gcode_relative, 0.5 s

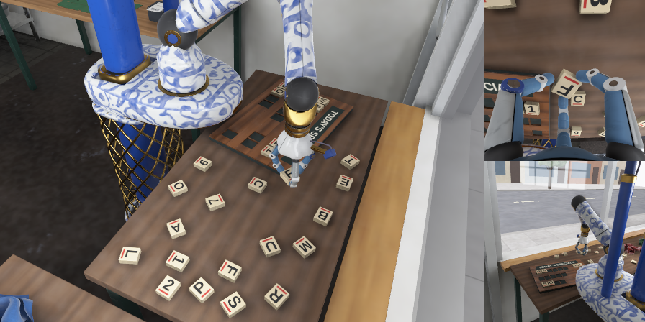R 478 -151 65, 0 1 -100, -58 -82 -1, 42, tips 0 -27 145, 28 13 146, -26 13 146. Base. Camera 658 -837 777, -31 65 -69, 90 43 0

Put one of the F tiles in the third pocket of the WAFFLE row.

G91 G1 X-14.4 Y93.0 Z10.4 A1.6 B0.0 C56.2 S27.1
